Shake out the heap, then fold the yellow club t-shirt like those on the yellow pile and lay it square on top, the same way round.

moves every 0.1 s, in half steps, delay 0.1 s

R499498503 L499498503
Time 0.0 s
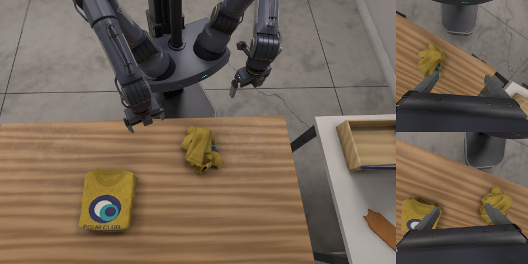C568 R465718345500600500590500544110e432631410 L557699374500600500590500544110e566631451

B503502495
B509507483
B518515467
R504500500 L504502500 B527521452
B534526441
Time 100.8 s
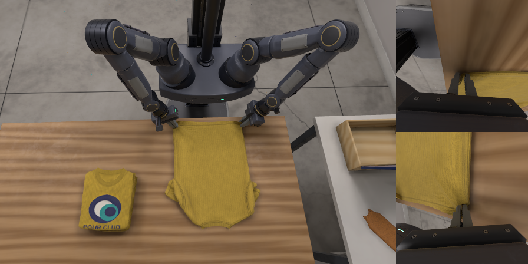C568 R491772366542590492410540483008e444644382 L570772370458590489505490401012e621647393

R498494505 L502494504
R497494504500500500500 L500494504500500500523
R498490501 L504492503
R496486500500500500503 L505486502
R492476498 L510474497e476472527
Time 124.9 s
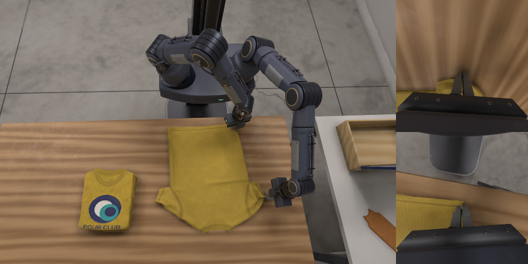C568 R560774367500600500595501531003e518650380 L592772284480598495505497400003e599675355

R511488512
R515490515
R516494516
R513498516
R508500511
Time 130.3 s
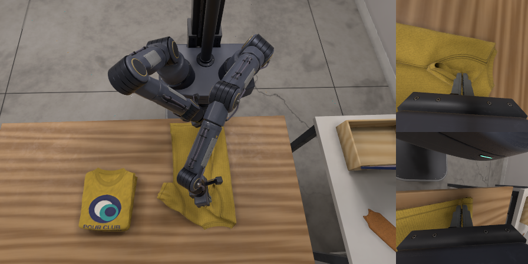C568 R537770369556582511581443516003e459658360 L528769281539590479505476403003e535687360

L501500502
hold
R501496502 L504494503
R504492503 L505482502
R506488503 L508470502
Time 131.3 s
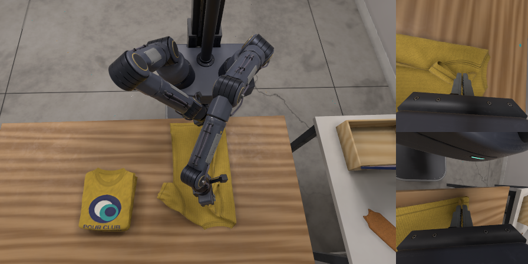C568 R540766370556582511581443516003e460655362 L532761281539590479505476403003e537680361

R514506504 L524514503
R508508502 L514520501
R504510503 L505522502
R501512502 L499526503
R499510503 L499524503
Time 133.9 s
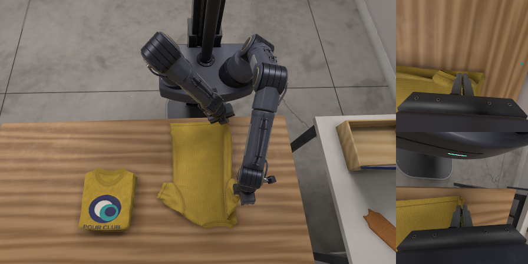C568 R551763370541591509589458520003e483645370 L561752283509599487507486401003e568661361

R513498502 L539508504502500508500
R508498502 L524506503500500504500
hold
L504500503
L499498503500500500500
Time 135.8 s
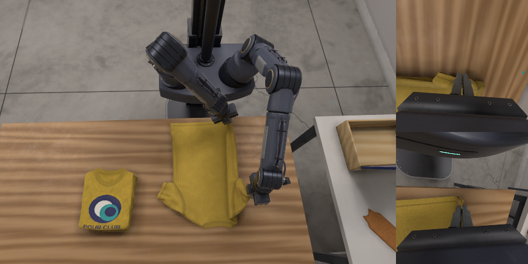C568 R554764371539592509589460521003e487645371 L571754283502599489507489401003e577661360

R514506501497498511500 L540498503504502511500
R514504501497498511500 L542498502502500512500
R514504501497498511500 L540498503501500511500
R513504502497498511500 L537498505503502510500
R508504502498500508500e521504505 L527500503504502507500
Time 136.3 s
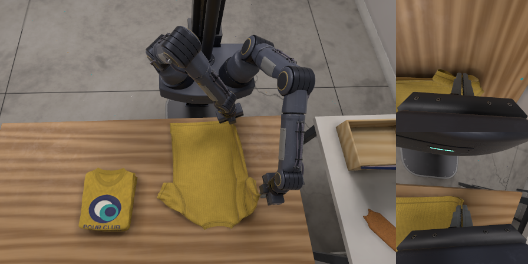C568 R558765371529595507592470524003e497644375 L582754284492599491506492401003e587662360

R505502502498500505500 L517500502503500505500
L505498502
hold
hold
L499498503
hold
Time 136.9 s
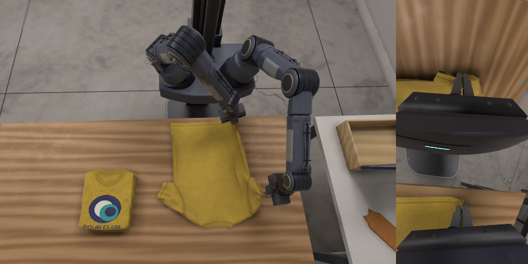C568 R559766371526596506593473524003e501644376 L585754284488599493506494400003e591664360

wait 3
R496498502501500497500 L491494500499500498500
R494496501 L482490501497500495500
R488494502501500493500 L466484500497500490500
R483492502501502490500 L453482501495498487500
R480492502503502489500 L444484501494498485500
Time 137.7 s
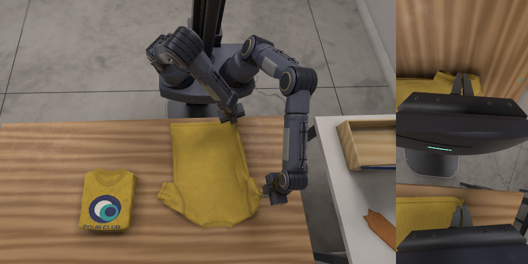C568 R558765371529596506592470524003e498644375 L582753284492599492506492400003e588662360

R482494501503502489500 L441488500496498484500
R480498502503502489500 L440494499496498484500e431500499
R479498500503502489500 L437500498494498481500
R478500501502502487500 L436502501494498481500
R480500502502502487500 L439504501494496481500
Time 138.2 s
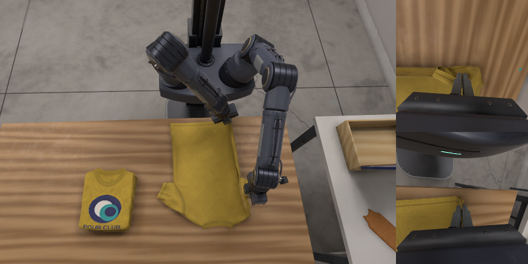C568 R553764370538592508589461521003e487645370 L566751283507599487506487401003e571660361

R480502502503502489500 L443510499493496483500
R480504502503502489500 L443520499494498485500
R480506502503502489500 L447528499496498484500
R482506501503502489500 L450534500496498484500
R484508500503502489500 L452534499495498487500
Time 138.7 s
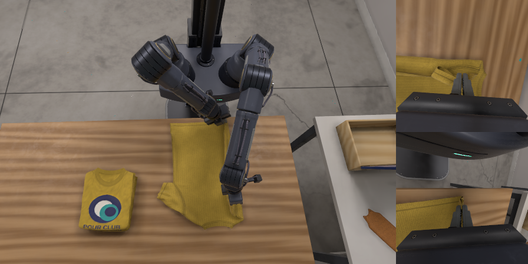C568 R548765370548587510585451518003e475650365 L551755282523596484506482402003e554665361

R485508501501502490500 L459532500494500489500
R488508502501502493500 L464532501496500489500
R490506503501502493500 L469530501496498489500
R492508502502502495500 L476526502498498492500
R492508502 L480522502497500495500
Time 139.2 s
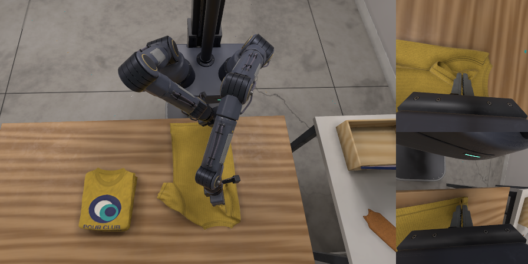C568 R544767370555583510581444516003e466656360 L540764282535592481505477403003e542676361

R494508501 L487518500498500496500
R496508500 L489514501498500496500
R498506501 L495510503
L498504501
R499500503
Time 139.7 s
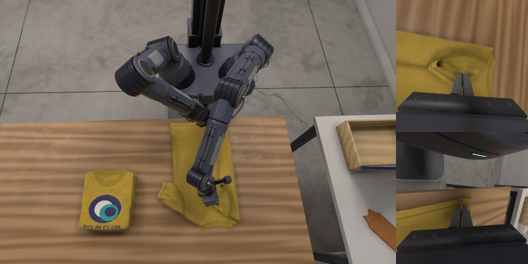C568 R542770370556582511581443515003e464658358 L536769282538590480504476403003e538682360

L501500502
R501500502
L501500502499498498500
hold
L501498502
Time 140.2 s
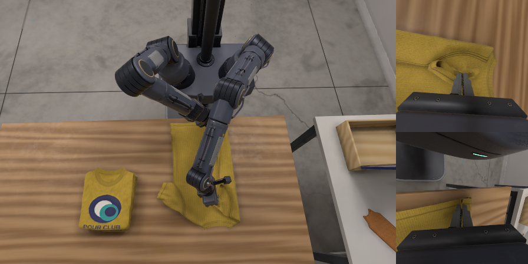C568 R542770370556582511581443515003e464658358 L536769282539590480505476403003e538682360

hold
hold
hold
R504498503 L504496503
hold
hold
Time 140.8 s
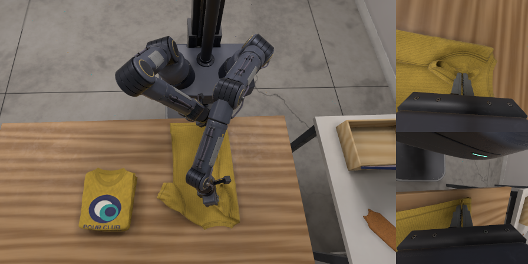C568 R542770370556582511581443515003e464658358 L536769282539590480505476403003e538682360

hold
R498500501 L501500502
R494500501
R489502501 L498500501
R489502501500500500510 L498500501500500500510
R492500502500500500507 L498500501
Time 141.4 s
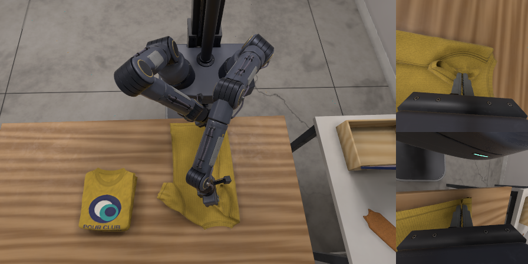C568 R541770370556582511581443515003e463658358 L536769282539590480505476403003e538682360

R496498502500500500517 L498498501500500500523
R499496503 L497496504
R501494502500500500524 L497494504498500501519
R499492503 L496492502
R496490502500500500504 L496492500500500500504
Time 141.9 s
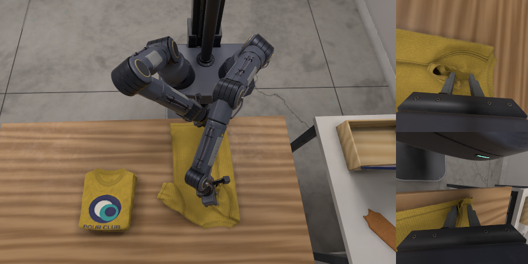C568 R540770370556582511581443515029e461658359 L535769282539590480505476403038e537683360

R491484500 L489486501
R484478500498500501503 L483480502
R478472501498500505500 L481470503
R471464502497500511503 L482460505
R470458498498500513500 L483452507
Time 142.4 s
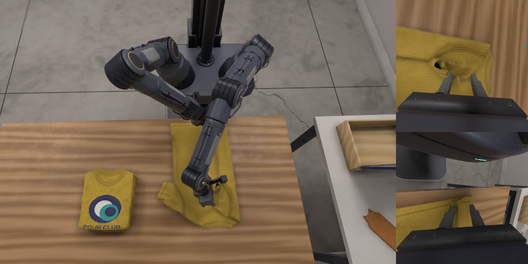C568 R536765370555583510581444515036e456654364 L531765281539590480505476403042e536682361

R468454499499500514500 L484448509
R474462498499500510500 L488458507
R484474500499498507500 L493470504
R491488500 L497484504
hold
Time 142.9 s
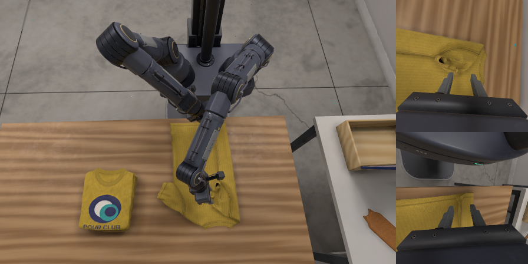C568 R528755369547588509586453517039e452644377 L528754283539590480505476403042e536678363

hold
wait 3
L503500501
hold
hold
hold
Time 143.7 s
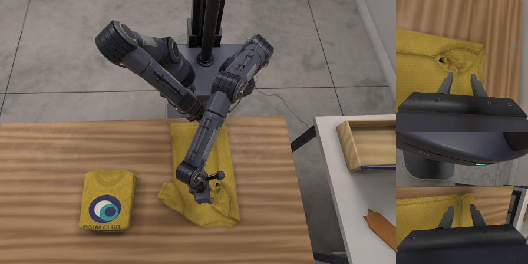C568 R528755369546588509587453517039e452644377 L527754283539590480505476403042e536678363

R485494501499500503500 L509496504500502504500
R462488498498500505500 L520492507502502508500
R433480494497502511500 L534484513502502512500
R409474488496500514500 L544480517502502517500
R395468480497500515500 L549476523504504520500
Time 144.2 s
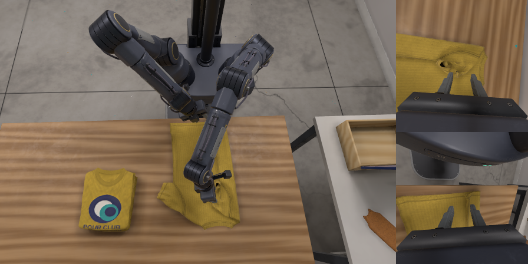C568 R518752367541591508589458517039e447641384 L532752284533592480505477403042e540672364

R393470474496500518500 L547476527505504522500
R400474468497500520500 L541478530505504522500
R409476463497500520500 L536480533505504522500
R418480458497500520500 L529484537505504522500e553456519
R430486459496500518500 L517486539505504522497
